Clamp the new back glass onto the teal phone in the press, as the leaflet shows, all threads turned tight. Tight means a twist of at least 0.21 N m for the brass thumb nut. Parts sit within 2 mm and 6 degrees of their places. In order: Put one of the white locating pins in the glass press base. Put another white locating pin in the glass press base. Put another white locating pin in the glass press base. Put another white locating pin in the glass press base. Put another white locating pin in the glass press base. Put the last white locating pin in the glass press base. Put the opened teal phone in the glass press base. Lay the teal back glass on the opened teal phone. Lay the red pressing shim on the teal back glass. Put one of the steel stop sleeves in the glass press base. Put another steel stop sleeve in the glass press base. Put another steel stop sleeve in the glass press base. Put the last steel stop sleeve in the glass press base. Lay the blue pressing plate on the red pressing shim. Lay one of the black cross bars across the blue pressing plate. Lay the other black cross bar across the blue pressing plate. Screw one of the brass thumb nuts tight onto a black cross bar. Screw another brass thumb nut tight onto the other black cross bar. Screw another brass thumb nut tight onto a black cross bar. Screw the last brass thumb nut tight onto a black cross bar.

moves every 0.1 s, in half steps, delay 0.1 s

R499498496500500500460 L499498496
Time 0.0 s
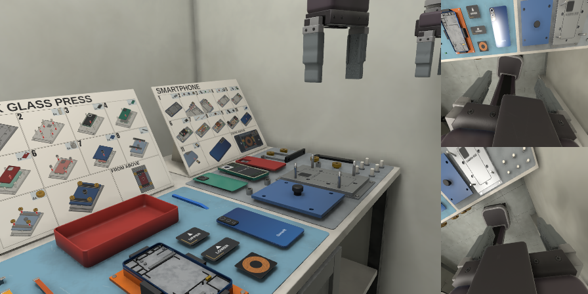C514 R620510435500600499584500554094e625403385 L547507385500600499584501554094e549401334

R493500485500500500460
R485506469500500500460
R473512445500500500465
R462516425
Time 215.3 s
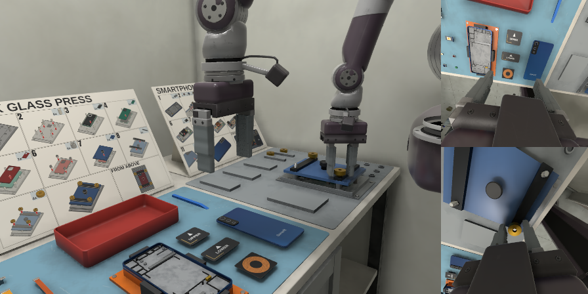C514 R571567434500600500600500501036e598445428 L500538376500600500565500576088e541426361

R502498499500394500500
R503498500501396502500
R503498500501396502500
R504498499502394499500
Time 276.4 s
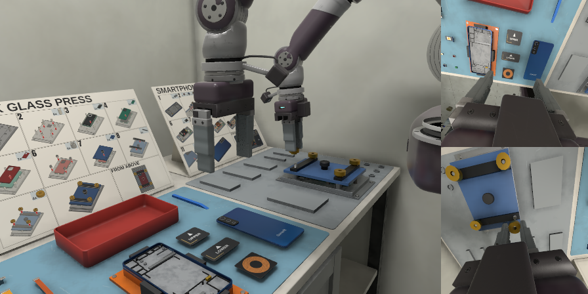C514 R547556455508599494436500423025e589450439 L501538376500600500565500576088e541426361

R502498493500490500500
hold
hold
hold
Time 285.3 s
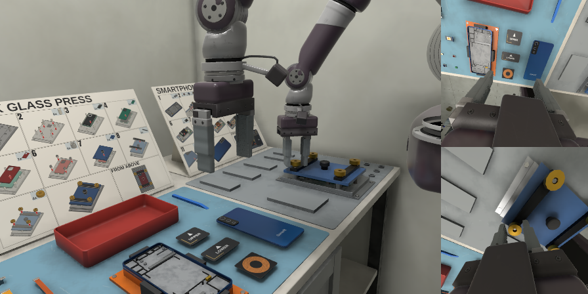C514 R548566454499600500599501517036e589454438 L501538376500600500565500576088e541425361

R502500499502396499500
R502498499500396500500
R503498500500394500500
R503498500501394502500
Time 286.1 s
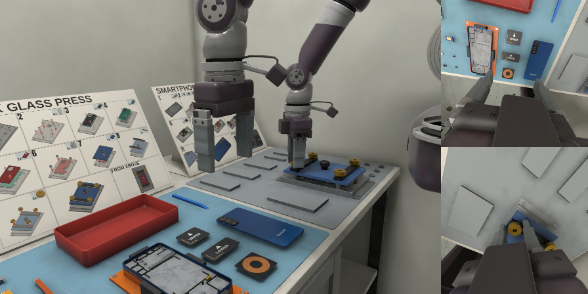C514 R548566454500600500484500599036e588453438 L501538376500600500565500576088e541425361

R503498500501396502500
R503500500502396499500
R503500500502394499500
R503498500500396500500
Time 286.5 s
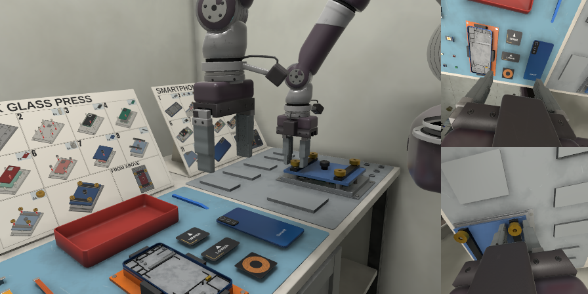C514 R548566454500600500419500558036e588453438 L501538376500600500565500576088e541425361

R503498500501396502500
R503498500503394500500
R502498499503394500500
R502498499500396500500e504506499 Le500500503
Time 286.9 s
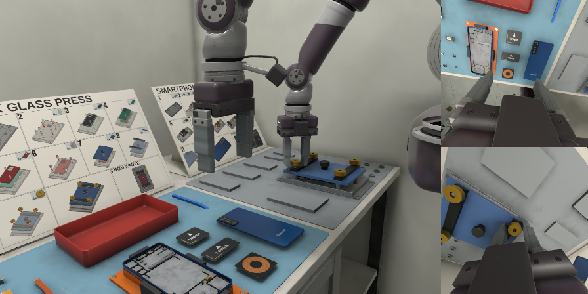C514 R548566454500600500401500483036e588453438 L501538376500600500565500576088e541425361

R503500500500420500500
R503498500501460502500
hold
R502498499500500500500
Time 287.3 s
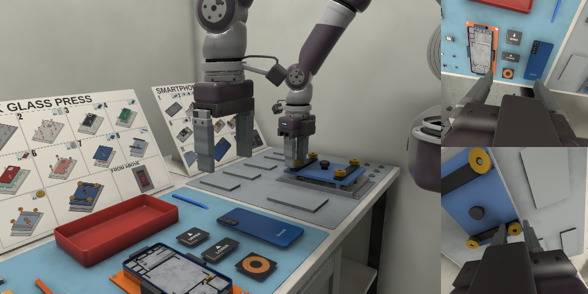C514 R548566454500600500420500440036e589454438 L501538376500600500565500576088e541425361

hold
hold
R503498500500500500480
hold
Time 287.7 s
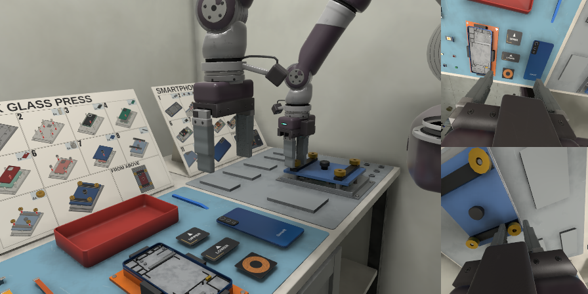C514 R548566454500600500420500440035e589454438 L500538376500600500565500576088e541425361

hold
hold
R503498500500524500500
R503498500498566501500
R503498500498596501500
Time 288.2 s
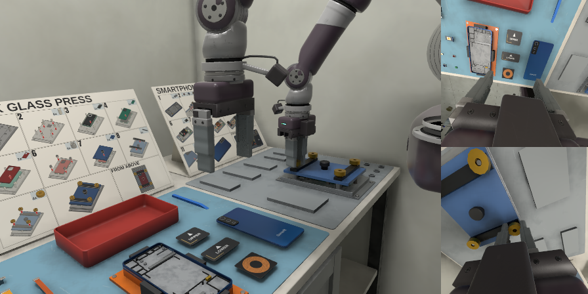C514 R548566454500600500416500446025e589454438 L501538376500600500565500576088e541425361

R502498499498604501500
R502498499498604501500
R502498499498606501500
R503498500498606501500
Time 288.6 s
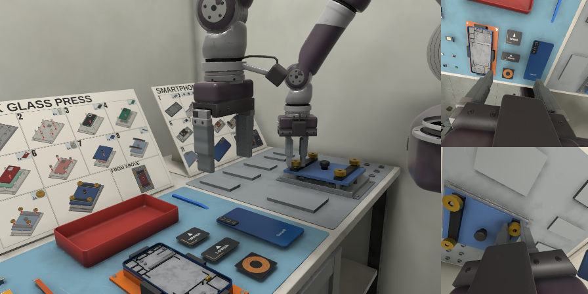C514 R548566454500600500401500517025e588454438 L501538376500600500565500576088e541425361

R503498500498604501500
R503498500498606501500
R503498500498606501500
R503498500498604501500
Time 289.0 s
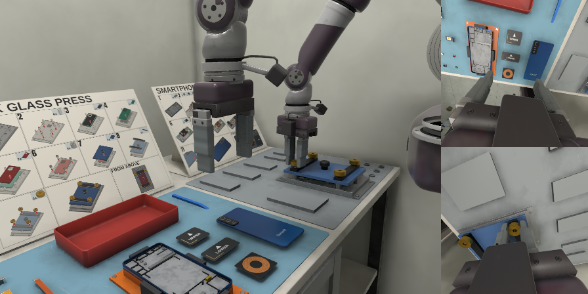C514 R548566454501600500442500582025e588454438 L500538376500600500565500576088e541425361

R502498499498604501500
R502498499500606503500
R502498499500606503500
R502498499498604501500
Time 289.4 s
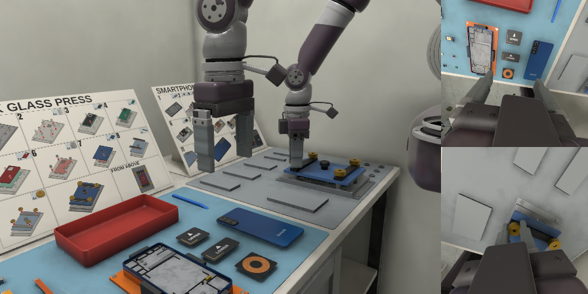C514 R548566454501600500517499599025e588454438 L501538376500600500565500576088e541425361

R502498499498604501500
R502498499497606503500
R502498499497606503500
R502498499500604503500
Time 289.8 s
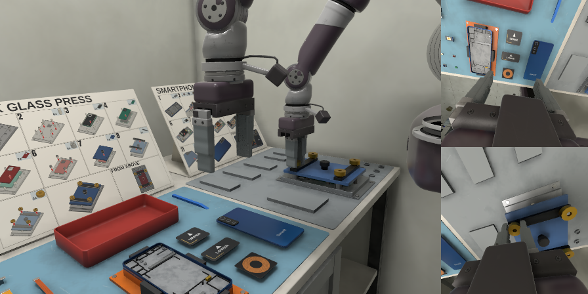C514 R548566454501600500582499558025e588454438 L501538376500600500565500576088e541425361

R502498499500604503500
R502498499498606501500
R502498499498606501500
R502498499500604503500
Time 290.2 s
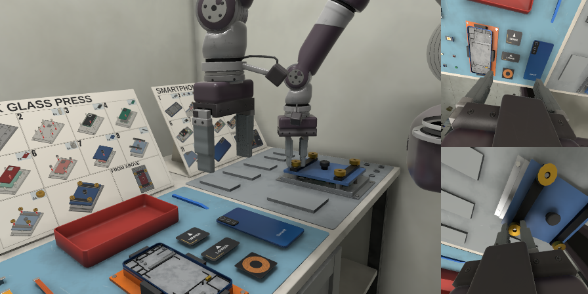C514 R548566454501600500599499483025e588454438 L501538376500600500565500576088e541425361

R502498499498604504500
R502498499498606504500
R502498499498606501500e504506499 Le498502501
R502498499498604501500
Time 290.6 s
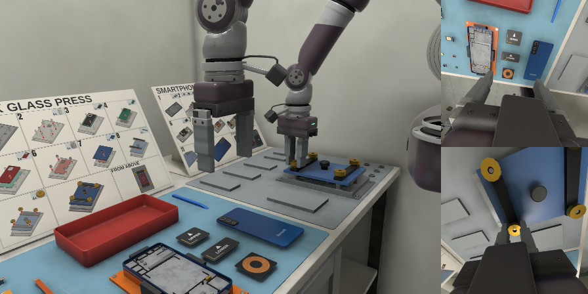C514 R548566454500600500558500418025e588453438 L501538376500600500565500576088e541425361

R502498499498604501500
R502498499498582501500
R502498499498542501500
hold
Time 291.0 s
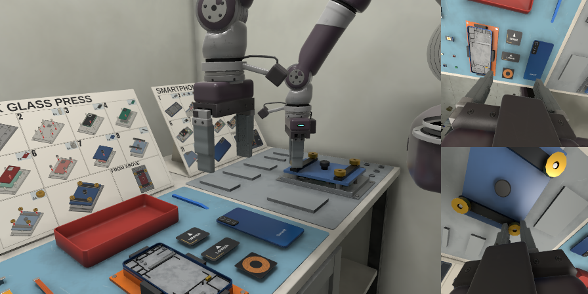C514 R548567454500600500490500401025e588454438 L501538376500600500565500576088e541425361

hold
R502498499500500500511
hold
hold
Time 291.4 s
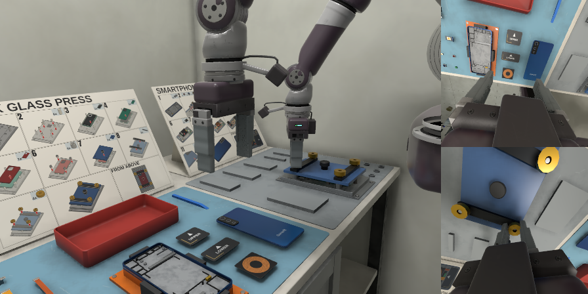C514 R548567454500600500484500401036e588454438 L501538376500600500565500576088e541425361

R503500500498498501500
R503500500498492501500
R503498500500456500500
R503498500501418502500
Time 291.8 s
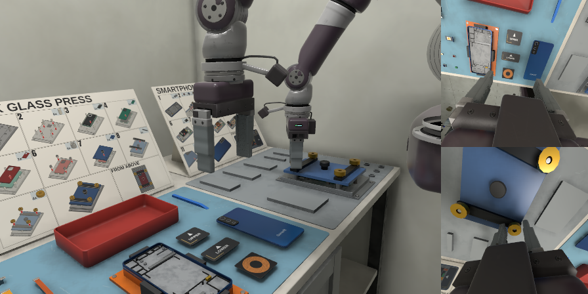C514 R548567454500600500487500401036e588454438 L501538376500600500565500576088e541425361

R503498500501398502500
R503498500502394499500
R502498499502396499500
R502498499500396500500
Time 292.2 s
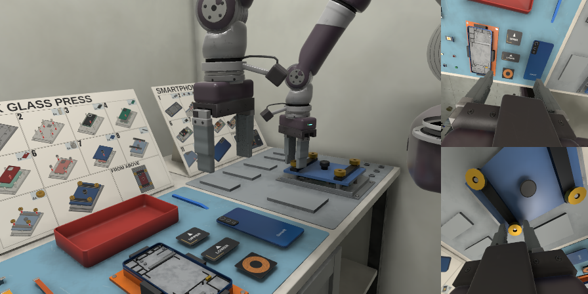C514 R548566454500600500553500415036e588454438 L501538376500600500565500576088e541425361

R503498500500394500500
R503500500501394502500
R503500500501396502500
R503498500502396499500
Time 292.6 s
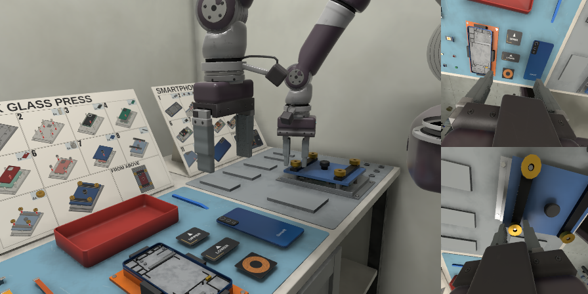C514 R548567454500600500597500478036e588454438 L500538376500600500565500576088e541425361

R503498500502396499500
R502498499500394500500
R502498499500394500500
R503498500503394500500
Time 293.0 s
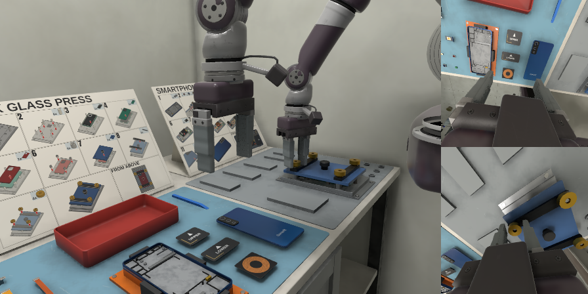C514 R548567454500600500585500553036e588454438 L500538376500600500565500576088e541425361

R503498500503396500500
R503498500500396500500
R502498499500396500500
R502498499503394500500
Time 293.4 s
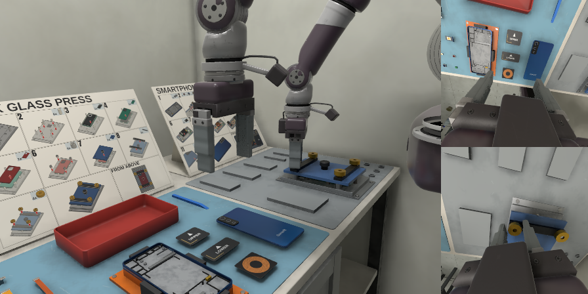C514 R548567454500600500523500597036e588454438 L501538376500600500565500576088e541425361

R503498500503394500500
R503498500502396499500
R503500500500396500500
R503500500500396500500
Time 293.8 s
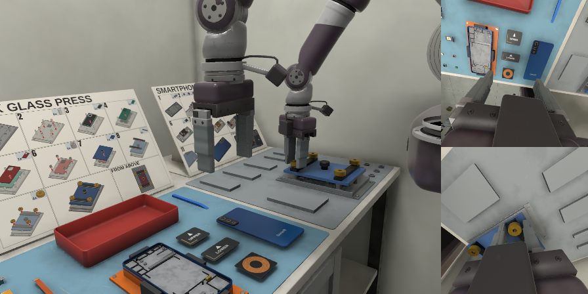C514 R548566454500600500447500585036e588454438 L501538376500600500565500576088e541425361

R503498500503396500500
R502498499503394500500
R503498497500394500500
R503498500500396500500
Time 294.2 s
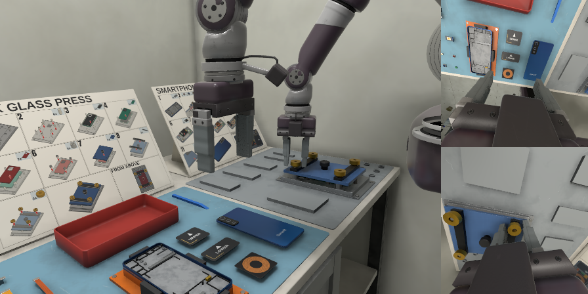C514 R548567454500600500403500522036e588453438 L501538376500600500565500576088e541425361

R503500500501396502500e506506498 Le500500503
R503500500501402502500
R503498500501438502500
R503496500500478500500
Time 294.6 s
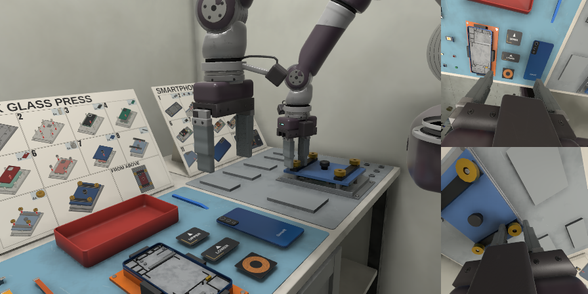C514 R548567454500600500414500449036e589454438 L500538376500600500565500576088e541425361

hold
hold
R502500499500500500480
hold
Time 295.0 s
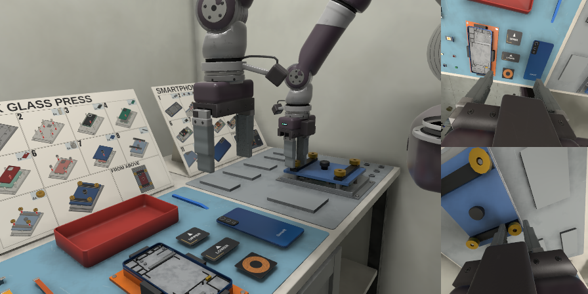C514 R548566454500600500420500441036e589454438 L500538376500600500565500576088e541425361

hold
hold
R503498500500508500500
R503498500500544500500
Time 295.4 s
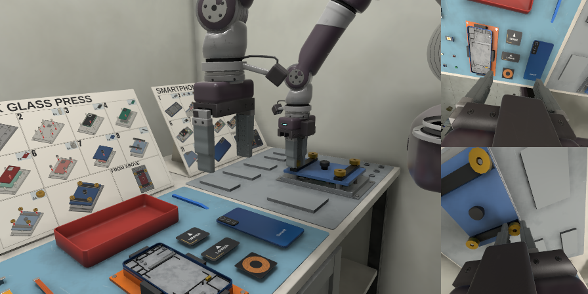C514 R548567454500600500419500441025e589454438 L501538376500600500565500576088e541425361

R503498500500584500500
R503498500500602500500
R503498500498604501500
R503498500498604501500
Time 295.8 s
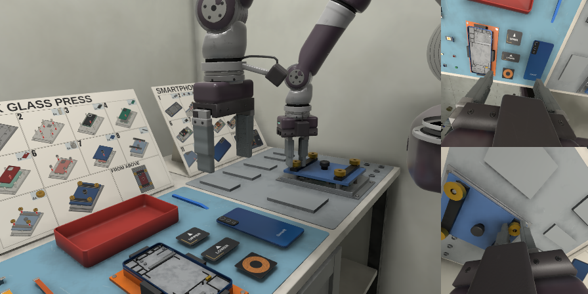C514 R548567454500600500400500497025e589454438 L500538376500600500565500576088e541425361

R503498500498604501500
R503498500498606501500
R503498500498606501500
R503498500498606501500
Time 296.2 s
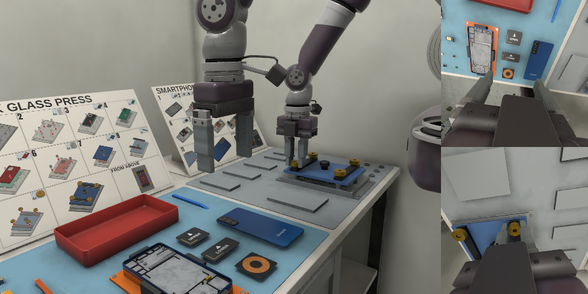C514 R548567454500600500427500569025e588454438 L500538376500600500565500576088e541425361

R503498500498606501500
R503498500498604501500
R503498500498604501500
R503498500498606501500
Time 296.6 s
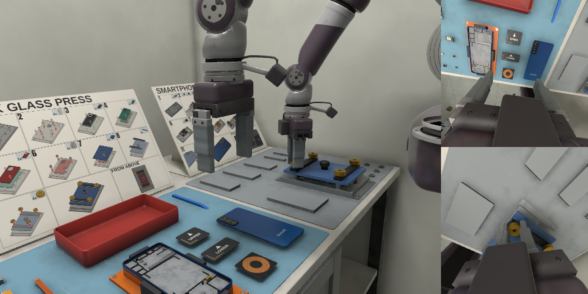C514 R548567454500600501497499600025e588454438 L500538376500600500565500576088e541425361

R503498500497606503500
R502498499497604503500
R502498499498604501500
R502498499498606501500
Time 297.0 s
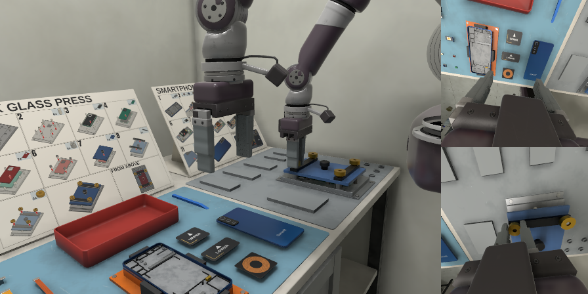C514 R548567454500600501568499573025e588454438 L501538376500600500565500576088e541425361

R502498499497606503500
R502498499497604503500
R502498499497606503500
R502498499498606501500
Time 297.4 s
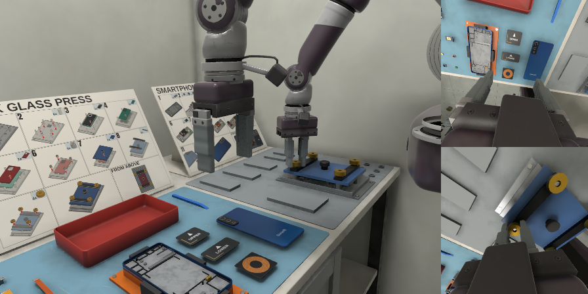C514 R548567454501600500600499503025e588454438 L501538376500600500565500576088e541425361

R502498499498604501500
R502498499498604501500
R502498499500606503500
R502498499500606503500e507504499 Le498502501
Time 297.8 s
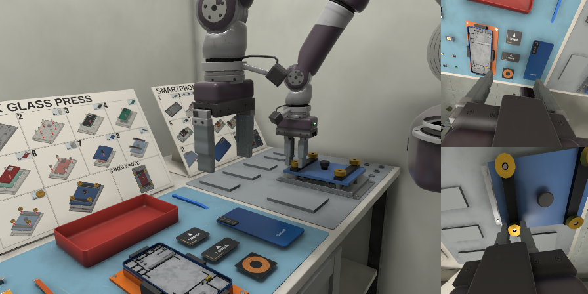C514 R548567454501600500573500431025e588454438 L501538376500600500565500576088e541425361

R502498499498604501500
R502498499498604501500
R502498499500598503500
R502498499500562503500
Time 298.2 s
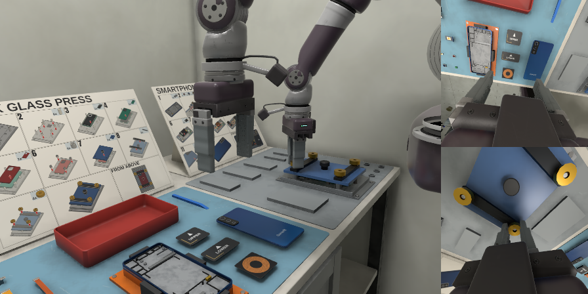C514 R548567454501600500503500400025e588454438 L501538376500600500565500576088e541425361

hold
R502498499498504501500
hold
hold
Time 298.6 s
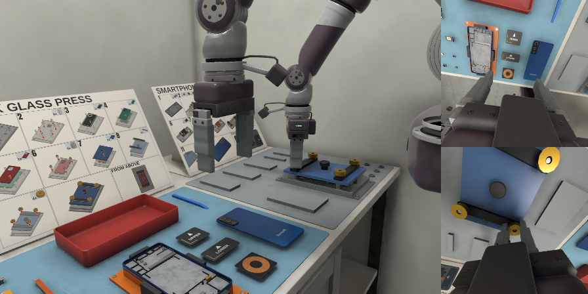C514 R548567454500600500485500401025e588454438 L501538376500600500565500576088e541425361

R502498499498500501511
hold
hold
hold
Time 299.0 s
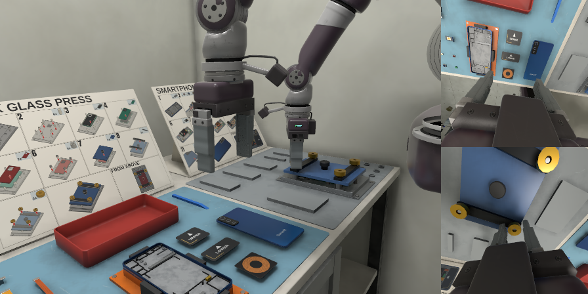C514 R548567454500600500485500401036e588454438 L501538376500600500565500576088e541425361

R503500500500492500500
R503500500500456500500
R503498500501416502500
R503498500503398500500
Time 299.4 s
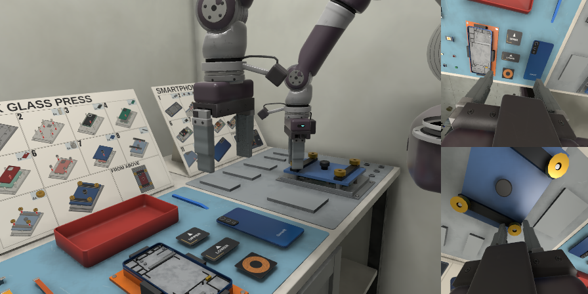C514 R548567454500600500507500400036e588454438 L501538376500600500565500576088e541425361

R503498500502396499500
R502498499500396500500
R502498499500396500500
R503498500500396500500
